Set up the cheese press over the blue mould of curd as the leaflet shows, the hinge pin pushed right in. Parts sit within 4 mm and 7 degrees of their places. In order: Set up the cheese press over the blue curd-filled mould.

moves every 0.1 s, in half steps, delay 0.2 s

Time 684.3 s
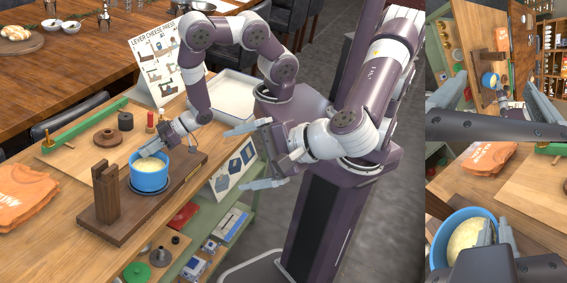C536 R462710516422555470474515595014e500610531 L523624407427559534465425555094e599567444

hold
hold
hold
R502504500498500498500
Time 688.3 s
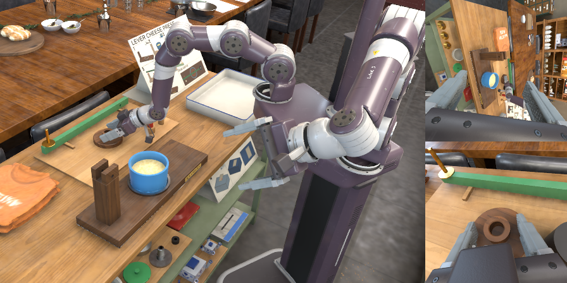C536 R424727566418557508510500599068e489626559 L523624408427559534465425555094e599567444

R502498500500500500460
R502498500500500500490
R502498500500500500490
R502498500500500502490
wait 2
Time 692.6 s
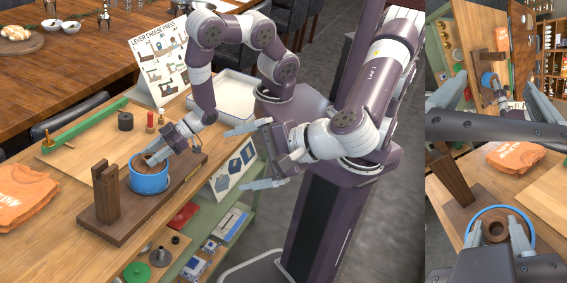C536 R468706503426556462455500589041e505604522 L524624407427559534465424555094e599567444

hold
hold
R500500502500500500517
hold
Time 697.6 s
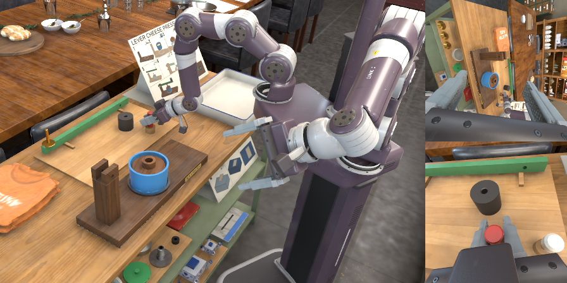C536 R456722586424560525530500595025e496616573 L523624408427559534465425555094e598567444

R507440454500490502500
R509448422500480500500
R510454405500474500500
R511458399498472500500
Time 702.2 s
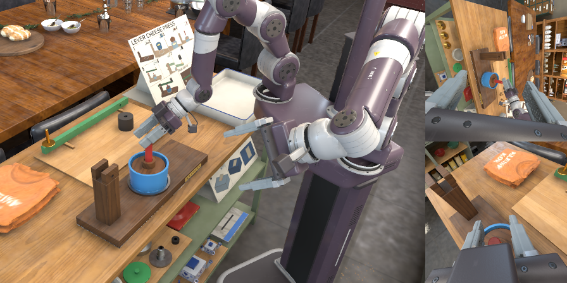C536 R461685506429562468464507593044e518581531 L524624407427559534465424555094e599567444

R446524571468556474500
R446528575466558477500
R446528575466560477500
R446528575466560479500
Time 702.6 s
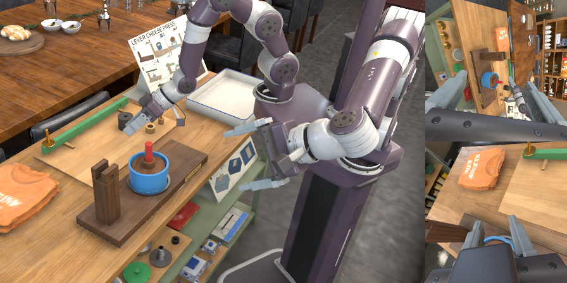C536 R450688518430568480502531595044e514582535 L523625407427559534465424555094e598568444

R446530575465560481500
R444530575465560481500
R444530575467560483503
R446530573467562485500
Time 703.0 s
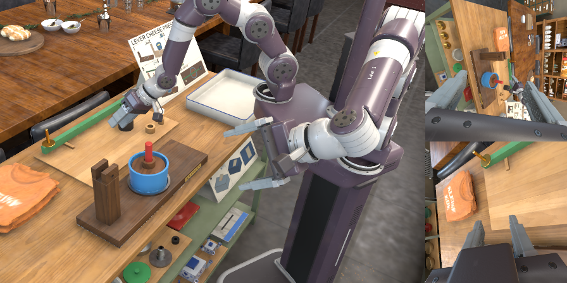C536 R437696537436577492553551567044e505589545 L524624407427559534465424555094e599567444

R446530573467562485500
R444528575468562487500
R452526568470556488500
R461522552476544491500
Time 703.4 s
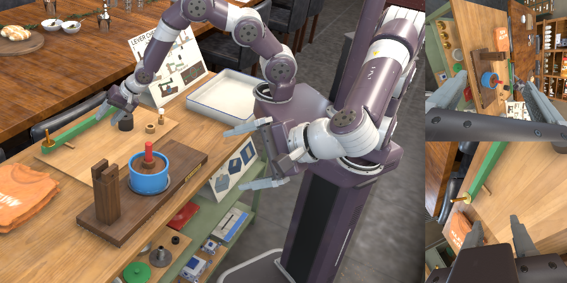C536 R424703553444583501581554521047e497598552 L523624408427559534465425555094e599567444

R466516545483536494500
R470516545485536496500
R472516545493538495500
R469516549499542494500
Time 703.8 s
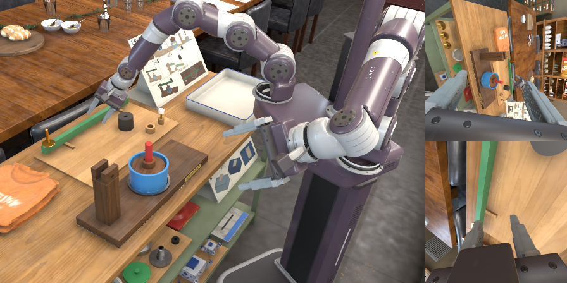C536 R417707563450586504586550490047e494604556 L523624408427559534465425555094e599567444

R467516549503542495500
R472514543506536497500
R479510534506530499500
R489504518502518500500
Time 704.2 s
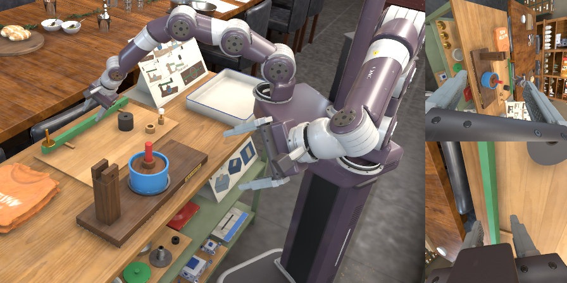C536 R411712573457589517581546463047e490614558 L523624408427559534465425555094e599567444

hold
hold
hold
hold
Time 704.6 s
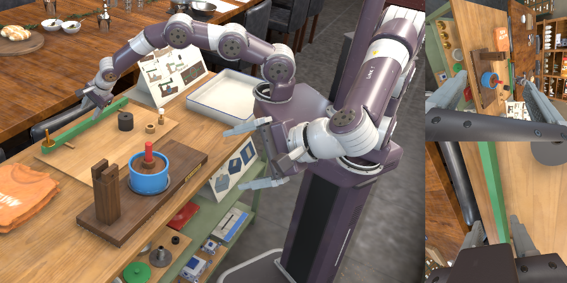C536 R408713577460589523576546455047e488620558 L523624408427559534465425555094e599567444

R502498500
R498506502
R493520505502500502500
R483536509
R475552512
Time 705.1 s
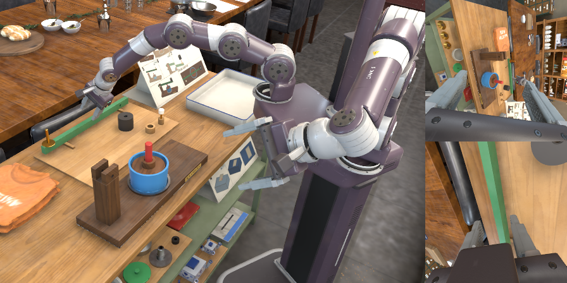C536 R408714577460589523577546455047e488621558 L523624408427559534465425555094e599567444

R474556514
R481544511500498502500
R489524508
R497506505
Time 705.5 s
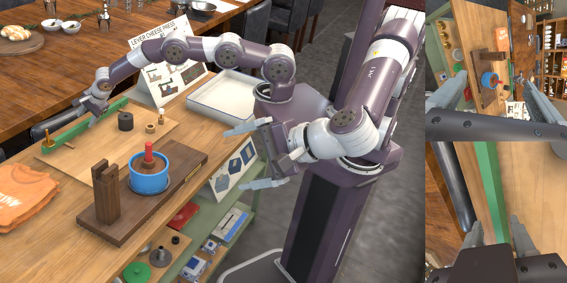C536 R402726580460588524577547456047e486640559 L523624408427559534465425555094e599567444

hold
hold
R502498500500500500460
R502498500500500500460
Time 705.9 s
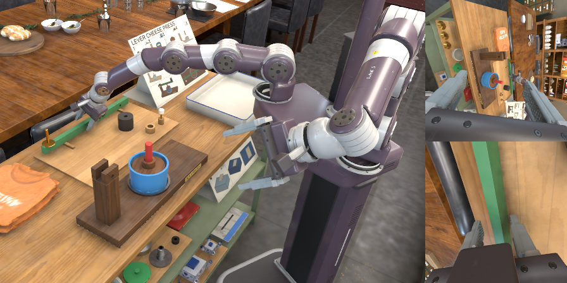C536 R401728581459588524576547456047e486643560 L523624408427559534465425555094e599567444

R502498500500500500461
hold
hold
hold
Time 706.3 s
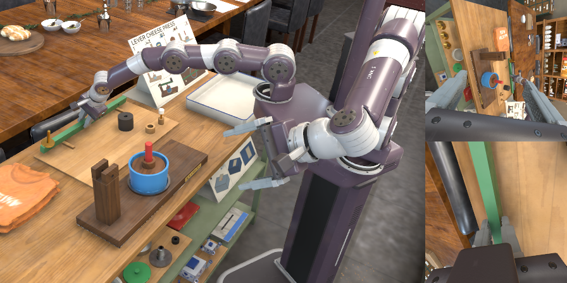C536 R401727581459588524576547456019e486643560 L524624408427559534465424555094e599567444

R502484500
R504460497502498500500
R507436493506490497500
R516422487507480493500
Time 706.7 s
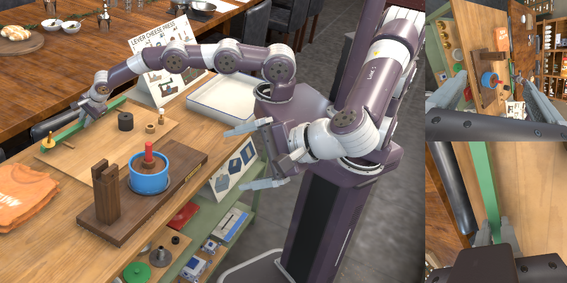C536 R401725580459588524577547457017e486638559 L523625408427559534465425555094e599568444

R528414474512464488500
R537416462518450483500
R542422455519444479500
R546430453519444479500
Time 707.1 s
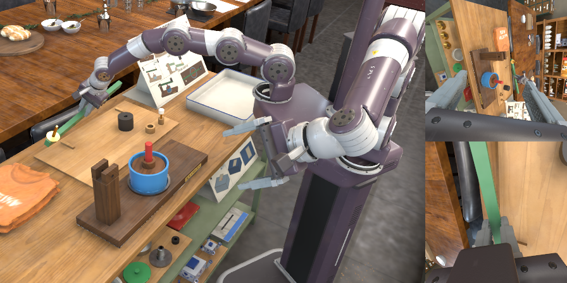C536 R405709576460589522587545478017e488618557 L523624408427559534465425555094e599567444

R545436451519442481500
R547440450517442481500
R549444450515442482500
R551448448515442482500
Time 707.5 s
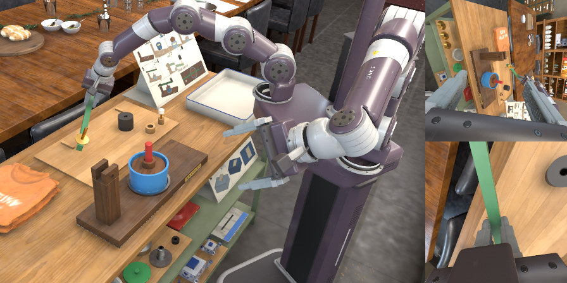C536 R414695566465592518592531525017e494602552 L523624408427559534465425555094e599567444

R551454446515442482500
R553458446516440483500
R552460444514440484500
R552462444514440484500
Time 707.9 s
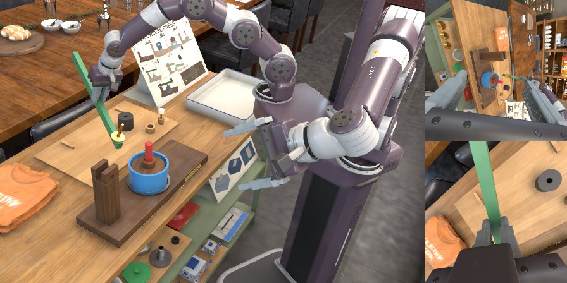C536 R423686556469594515577515561017e500593549 L523624408427559534465425555094e599567444

R553466446514440486500
R554470443512440486500
R554474441510440486500
R554478443510438486500
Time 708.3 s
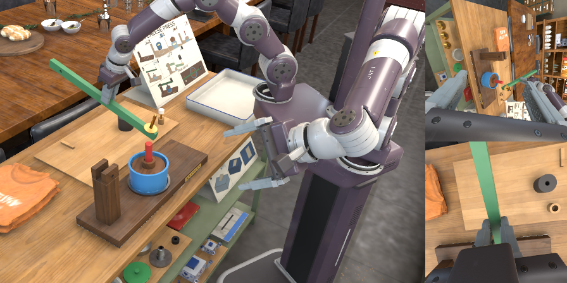C536 R434678543474596512542500591017e507584543 L523624408427559534465425555094e599567444

R556480443510438486500
R556482441510440488500
R554486441510438488500
R556488441508438489500
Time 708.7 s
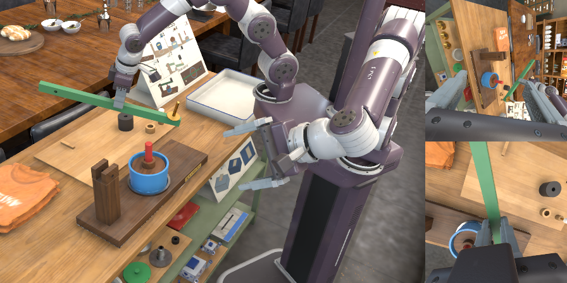C536 R446673529480598509489489599017e516578537 L523624408427559534465425555094e599567444

R556492441508438489500
R558496441508438489500
R556500441507440491500
R555502445507442491500
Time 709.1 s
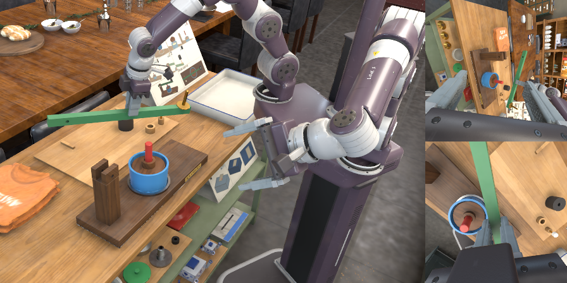C536 R458672515485599508443485581017e521575532 L523624407427559534465425555094e599567444

R544504457505454493500
R532506469503470495500
R516502483499486496500
R506498497500496498500
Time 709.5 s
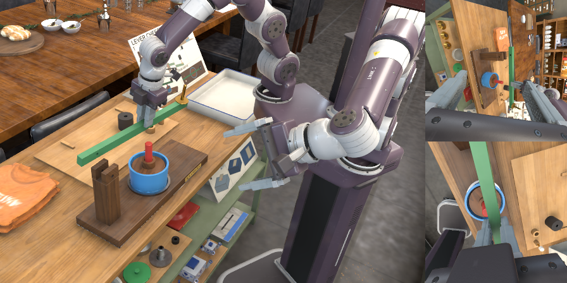C536 R467672505488599507418486555017e524574528 L524624407427559534465424555094e599567444

hold
hold
R503502508
R504506514
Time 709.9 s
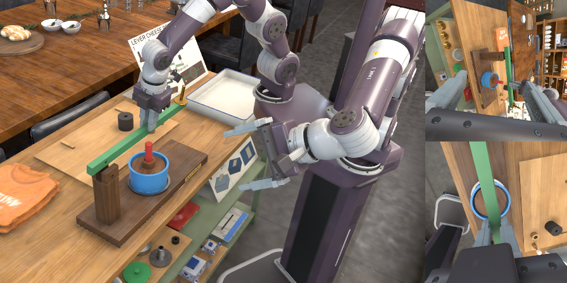C536 R469673503489599507414487549017e524575527 L523624407427559534465424555094e599567444

R503506510
R503506504
R504506501502500498500
R506502499
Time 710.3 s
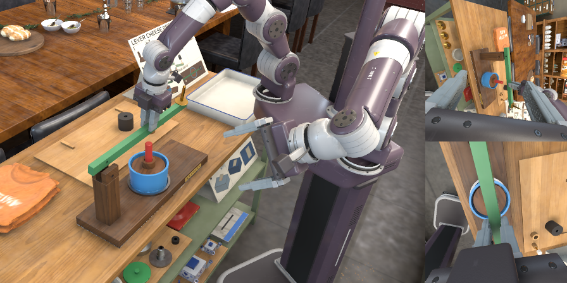C536 R469675504489599507414487549017e524575528 L524624407427559534465424555094e599567444

R508500499
R508502499498500498500
R502510502495498491500
R497518505491498483500
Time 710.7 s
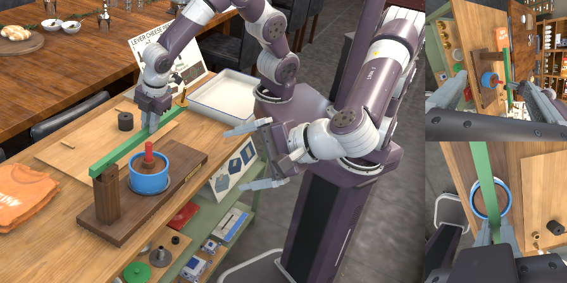C536 R470676504490599508414487550017e524575527 L523625407427559534465424555094e599567444

R497526505491498483500
R498528502494500489500
R500522502
R502512502498500500500
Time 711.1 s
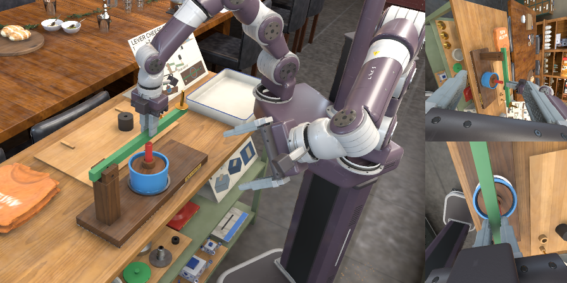C536 R470680504499600502413499550017e519578528 L523624408427559534465425555094e599567444

R503504504
hold
hold
hold
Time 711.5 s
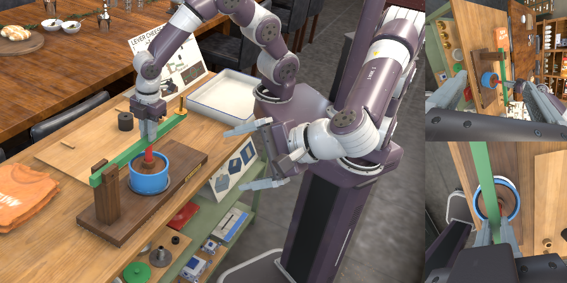C536 R470684505501600500413501550017e517581527 L524624407427559534465424555094e599567444

R500500500500500500523
hold
R502498502
hold
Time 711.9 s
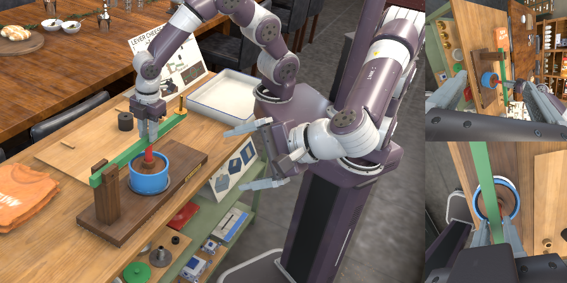C536 R469684504502600500413501550039e516581527 L524624407427559534465424555094e599567444

R502496502
R501480504
R498462510498504502500
R486458543496520511500
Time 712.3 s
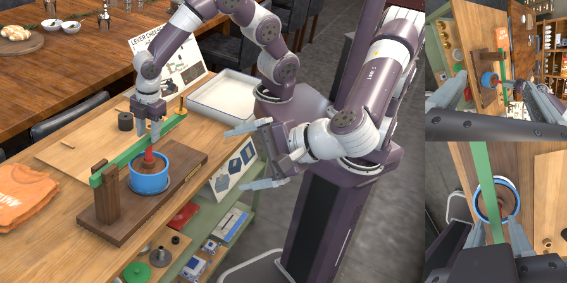C536 R469682505501600500413501550040e517580528 L523625407427559534465424555094e599567444

R473464579491536520503
R471478601488546526500
R474492613488552530503
R483504616489552532500
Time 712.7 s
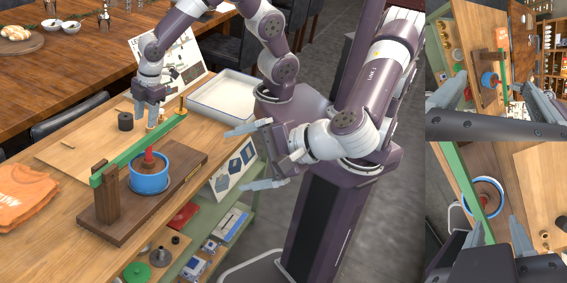C536 R465676516490599496425495566043e521575535 L524624407427559534465424555094e599567444

R491514617489552532500e515482546 Le500502500
R501524613491552532500e506492542
R507532614491552534504e498504539
R515540613491550534500e484516541
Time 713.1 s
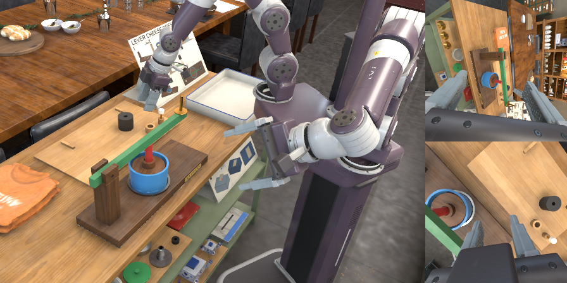C536 R463679544462593497463488592046e527569549 L524624408427559534465424555094e599568444

R519544616493548531500e469528547
R527552611495546531500e453542550
R532558602497544531500
R536562594499544531500
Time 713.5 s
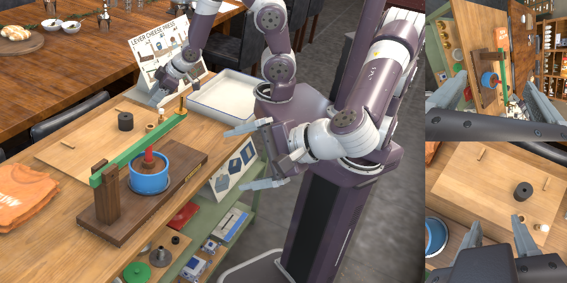C536 R467689567442581508501491600050e520575559 L524624407427559534465424555094e599568444

R542564589498542529500
R547566582498538529500
R547566572500534524500
R540554551501526518500
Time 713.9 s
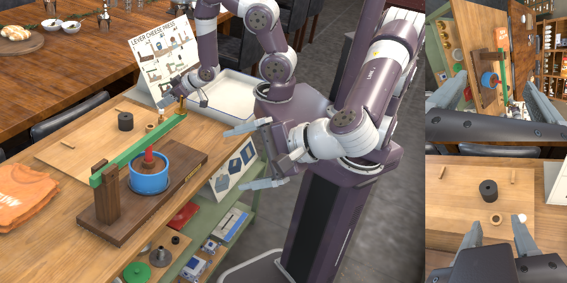C536 R474701585432569524529496596050e511589570 L523624408427559534465424555094e599568444

R531536530502518512500
R518518513
hold
hold
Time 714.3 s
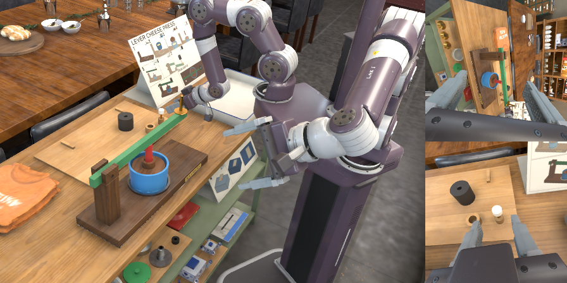C536 R482712594429561536545500589050e506610581 L523624408427559534465425555094e599568444

hold
R489510506500502502500
R474520514
R459526520
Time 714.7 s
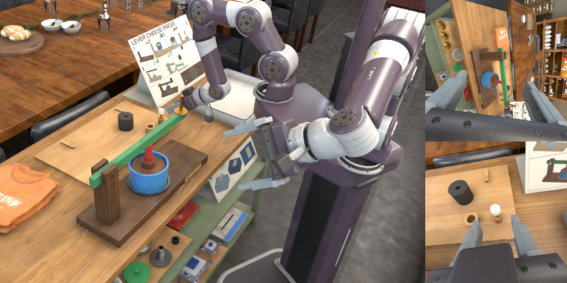C536 R481713595429560537546500589050e505611581 L524624408427559534465425555094e599568444

R451528524
R459522520
R474514514
R489504506
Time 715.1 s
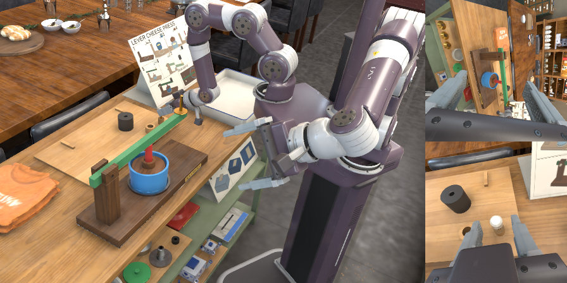C536 R471719600429560537546500589050e503616582 L523624408427559534465425555094e599568444

L504498499
hold
R502498502500500500460
R502498502500500500460
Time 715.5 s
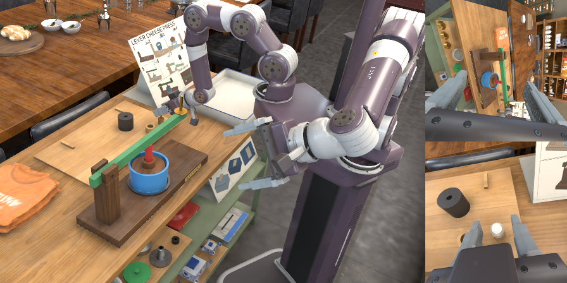C536 R469720600429560537546500589050e502616582 L523624408427559534465425555094e599568444

R502498500500500500460
R502498500500500500490
R502498500500500500490
R502498500500500500490
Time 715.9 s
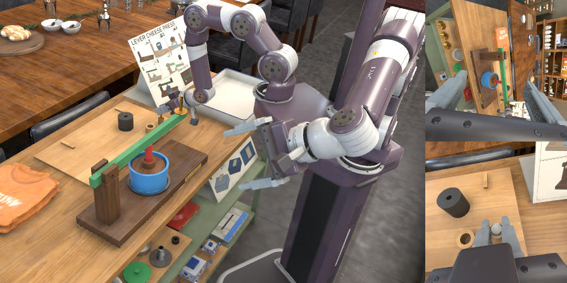C536 R469720600429560537546500589020e502616582 L523624408427559534465425555094e599568444

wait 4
R504480499
R502460500
R501442496
R497430490502498500500
R484420472510488497500
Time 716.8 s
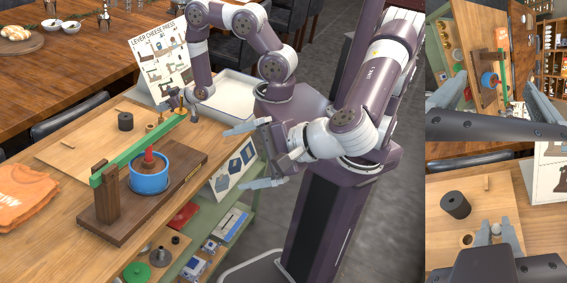C536 R469714600429560537546500589020e505608581 L523624408427559534465425555094e599568444

R473416454517476491500
R470418438523470489500
R471420429527466488500
R474424423530464487500
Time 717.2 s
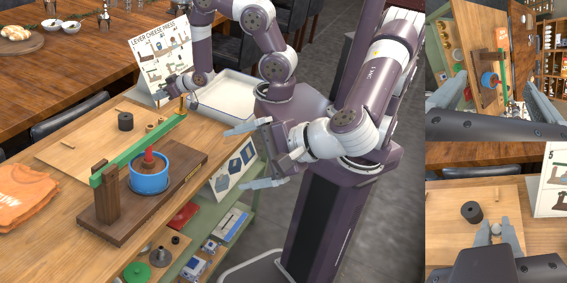C536 R464697593428561534535490593020e510590570 L523624408427559534465425555094e599568444

R477428416532462487500
R483432412533460489500
R486438407535458489500
R491446402539458488500
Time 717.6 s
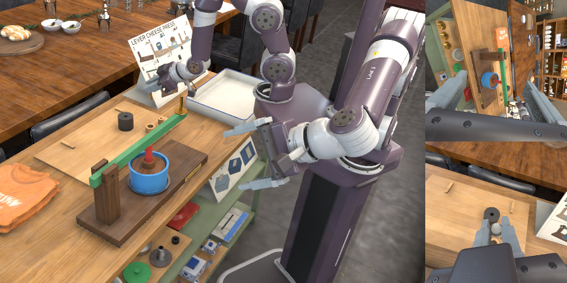C536 R458681575426561528506465593020e520576555 L523624408427559534465425555094e599568444

R497454397539456490500
R502462394539454492500
R506468394541452492500
R512478391542452494500
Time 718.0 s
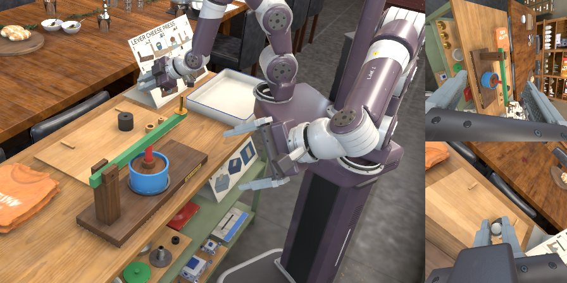C536 R456669554423560521474441576020e528570544 L523624407427559534465425555094e599568444

R516486390540452496500
R518492388538454498500
R522498388536454499500
R524504389536456501500
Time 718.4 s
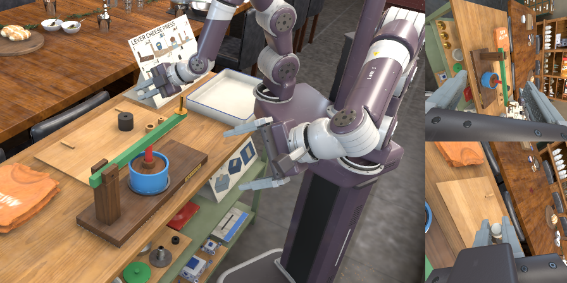C536 R459665529420559512450424540020e533569534 L523624407427559534465425555094e599568444

R526510391535456503500
R526514391531458503500
R528518393529458504500
R530520392529460506500
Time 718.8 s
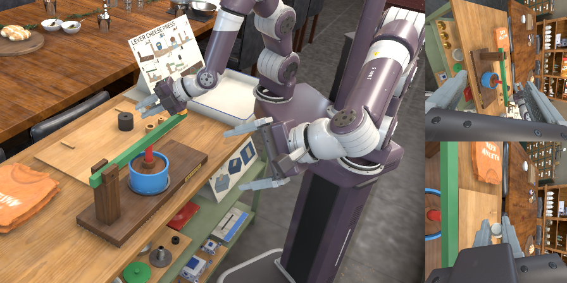C536 R463667505418557501443418500020e534572522 L524624407427559534465425555094e599568444

R530524392527462506500
R533528394525464506500
R531528396523466507500
R525532399521466507500
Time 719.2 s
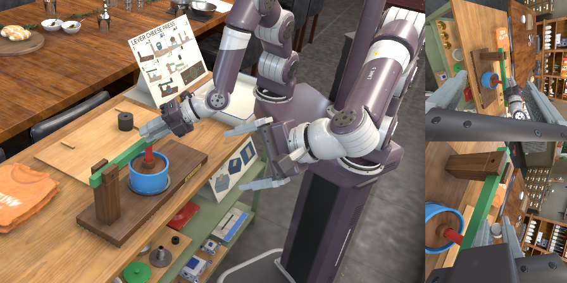C536 R469672481417555489451419467020e536578509 L524624407427559534465425555094e599568444

R516540405519468507500
R494544418511480506500
R474542435505492503500
R467536454500496500500
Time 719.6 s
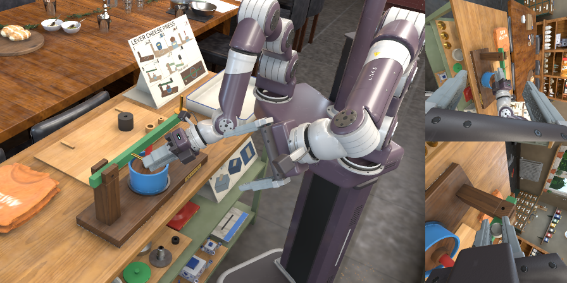C536 R473679461418553480464424446020e537586500 L524624407427559534465424555094e599568444

R470524474
R484512490
R496502499
hold
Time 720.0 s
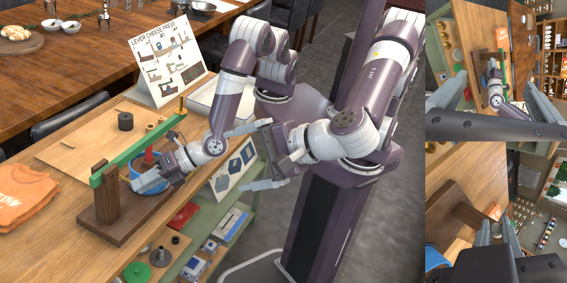C536 R466687450418553478466425443020e532596493 L523625407427559534465424555094e599568444

hold
hold
hold
R501500504
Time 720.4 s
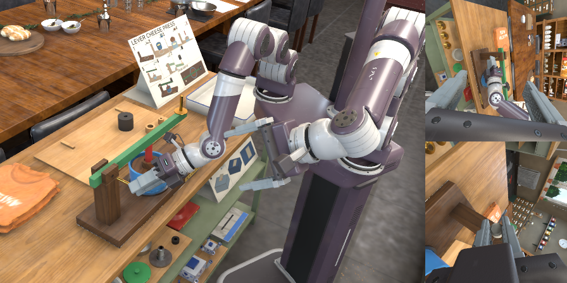C536 R466687450418553478466425443020e532596493 L524624407427559534465424555094e599568444

R501500506
hold
hold
hold
